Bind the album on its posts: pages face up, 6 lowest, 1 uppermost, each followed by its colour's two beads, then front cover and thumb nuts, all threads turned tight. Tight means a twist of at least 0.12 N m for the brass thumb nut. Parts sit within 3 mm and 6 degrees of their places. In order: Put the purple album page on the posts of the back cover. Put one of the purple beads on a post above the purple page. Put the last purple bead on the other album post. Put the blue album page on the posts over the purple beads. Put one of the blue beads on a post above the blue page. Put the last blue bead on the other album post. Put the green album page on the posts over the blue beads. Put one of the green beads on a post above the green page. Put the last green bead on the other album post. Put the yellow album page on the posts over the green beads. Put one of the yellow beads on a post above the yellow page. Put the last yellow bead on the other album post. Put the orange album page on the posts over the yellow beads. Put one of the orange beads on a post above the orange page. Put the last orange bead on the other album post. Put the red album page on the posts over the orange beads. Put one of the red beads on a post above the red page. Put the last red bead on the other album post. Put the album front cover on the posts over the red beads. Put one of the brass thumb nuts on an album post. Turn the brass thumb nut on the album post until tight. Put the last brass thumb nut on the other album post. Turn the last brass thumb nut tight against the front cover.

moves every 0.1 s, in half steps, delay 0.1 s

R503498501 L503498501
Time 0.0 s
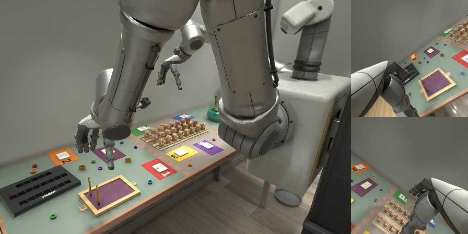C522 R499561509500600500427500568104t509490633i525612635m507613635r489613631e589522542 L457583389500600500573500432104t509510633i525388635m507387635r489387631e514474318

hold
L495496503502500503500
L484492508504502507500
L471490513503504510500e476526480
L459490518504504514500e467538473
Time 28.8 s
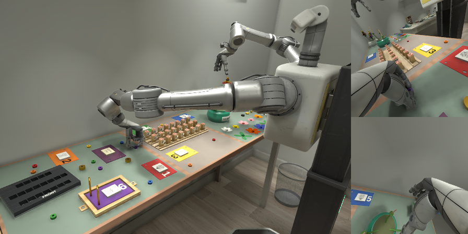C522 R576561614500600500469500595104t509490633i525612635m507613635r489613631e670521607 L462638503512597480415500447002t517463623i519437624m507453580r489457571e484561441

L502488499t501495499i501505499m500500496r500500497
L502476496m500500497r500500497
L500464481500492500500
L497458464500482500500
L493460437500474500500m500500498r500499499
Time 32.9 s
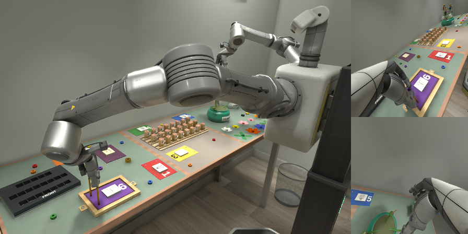C522 R576561614500600500469500595104t509490633i525612635m507613635r489613631e669522607 L448614402523597506529499404002t517463623i519437625m507453573r489456566e514521362

L502506499506500494500
L503508501
L504506500
L504504500
L503502501
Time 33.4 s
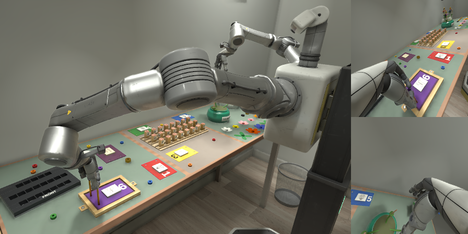C522 R576561614500600500469500595104t509490633i525612635m507613635r489613631e669522607 L449616402526596509529501404002t517463623i519437625m507453573r489456566e512523362

L503502501
L503504501
L503510501
L502516499
L502522499
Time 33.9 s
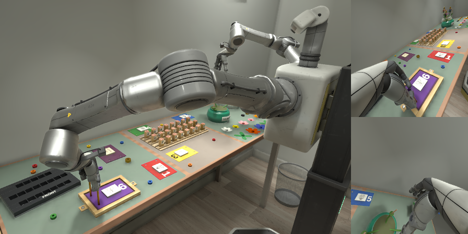C522 R576561614500600500469500595104t509490633i525612635m507613635r489613631e669522607 L449618402526596509529501404002t517463623i519437625m507453573r489456566e512524363

L503530501
L503538501
L503540498
L503538498
L503532501
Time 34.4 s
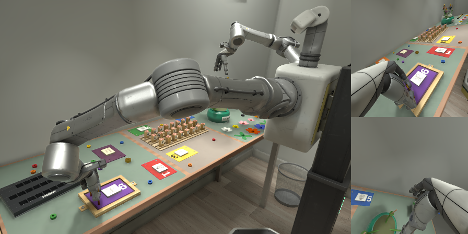C522 R576561614500600500469500595104t509490633i525612635m507613635r489613631e669522607 L449627402526596509529501404002t517463623i519437625m507453573r489456566e509529364

L503526501
L503518501
L502510499
L503504501
L503500501
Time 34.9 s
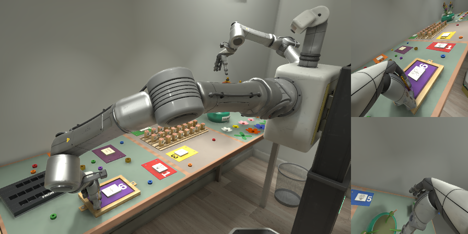C522 R576561614500600500469500595104t509490633i525612635m507613635r489613631e669522607 L449634402526596509529501404002t517463623i519437625m507453573r489456566e507533365

hold
hold
L503498501t500496499i500503499
L503500501t500499500i500501500
Lt500501500i500499500
